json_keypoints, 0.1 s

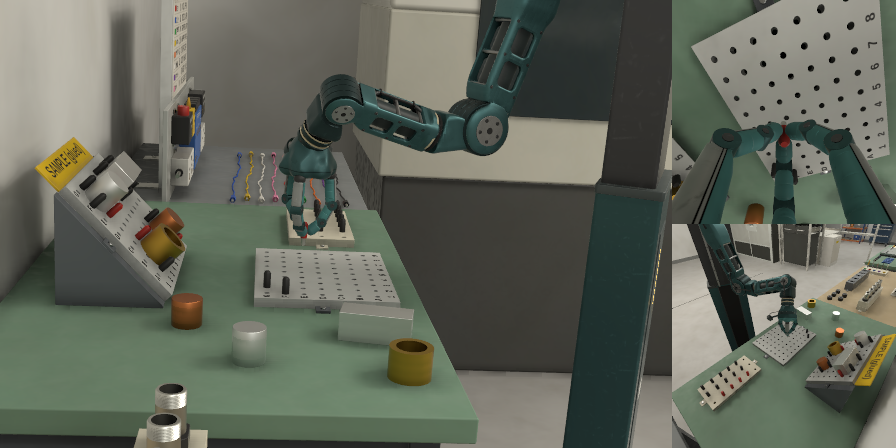R 401 230 94, 1 0 -100, -91 42 -1, 5, tips 0 -11 151, 9 5 151, -10 6 151. Base. Camera -238 1686 499, 36 -90 -24, -92 -38 6
{"arm": {"points": [399.6, 230.4, 213.6, 412.2, 224.7, 93.8, 389.2, 235.4, 93.5], "thumb": [0.0, -10.8, 151.2], "index": [9.3, 5.4, 151.3], "middle": [-10.0, 5.8, 151.0]}, "base": [0.0, 0.0, 0.000]}

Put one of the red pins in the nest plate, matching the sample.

{"arm": {"points": [378.6, 276.6, 213.6, 394.0, 269.3, 93.6, 363.1, 282.7, 93.5], "thumb": [0.0, 8.3, 139.7], "index": [-16.7, -9.6, 131.3], "middle": [14.8, -9.1, 131.7]}, "base": [0.1, 0.0, 0.000]}
